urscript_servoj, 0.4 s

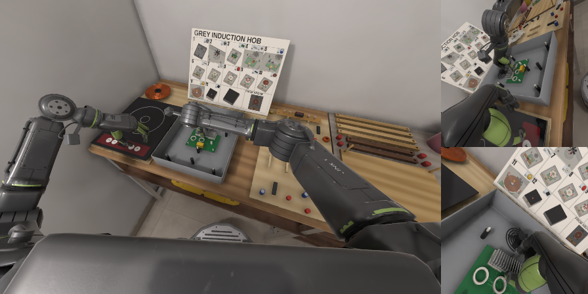R joints 70 -6 -86 69 32 -89 91, 540 98 38, 0 0 -100, 96 -28 0, 12, tips 15 28 124, 15 64 126, 7 45 63, -10 43 56, -22 41 51. L joints 15 54 3 106 87 -88 -44, 418 338 110, 4 -2 -100, -48 88 -4, 37, tips 15 -21 124, 23 -73 125, 7 -72 125, -10 -40 66, -22 -39 60. Torso joints 447. Base. Head 3 55. Camera 95 7 555, 57 3 -82, 5 -100 0
servoj([1.2198, -0.1043, -1.4942, 1.1991, 0.5557, -1.5510, 1.5887]) # right
rq_move(224) # right
set_thumb([0.015, 0.028, 0.124]) # right
set_index([0.015, 0.064, 0.126]) # right
set_middle([0.007, 0.045, 0.063]) # right
set_ring([-0.010, 0.043, 0.056]) # right
set_little([-0.022, 0.041, 0.051]) # right
servoj([0.2636, 0.9473, 0.0565, 1.8443, 1.5137, -1.5361, -0.7642]) # left
rq_move(157) # left
set_thumb([0.015, -0.021, 0.124]) # left
set_index([0.023, -0.073, 0.125]) # left
set_middle([0.007, -0.072, 0.125]) # left
set_ring([-0.010, -0.040, 0.066]) # left
set_little([-0.022, -0.039, 0.060]) # left
set_torso([0.447])
set_base([0.000, 0.000, 0.0000])
set_head([0.0484, 0.9568])

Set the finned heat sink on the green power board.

rq_move(189) # right
set_thumb([0.015, 0.019, 0.124]) # right
set_index([0.015, 0.074, 0.125]) # right
set_middle([0.007, 0.044, 0.069]) # right
set_ring([-0.010, 0.042, 0.060]) # right
set_little([-0.021, 0.040, 0.054]) # right
set_little([-0.021, -0.039, 0.060]) # left
set_base([0.000, 0.000, -0.0003])
